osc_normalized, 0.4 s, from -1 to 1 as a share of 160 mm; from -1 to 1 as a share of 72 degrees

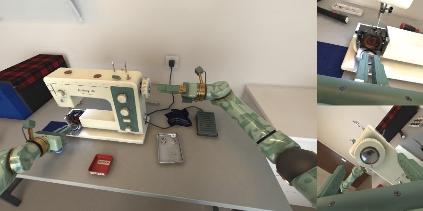R 648 -54 247, 21 98 0, 78 -17 -60, 106. L 639 363 68, 91 -19 -35, -21 -98 0, 9. Base. Head -4 39. Camera 189 -6 537, 78 -6 -63, -7 -100 0

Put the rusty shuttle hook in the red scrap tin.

[0.000, 0.000, 0.000, 0.000, 0.000, 0.000, -0.92, 0.164, -0.037, -0.030, 0.011, 0.033, 0.009, 0.83, 0.000, 0.000, 0.000, 0.000, 0.000]
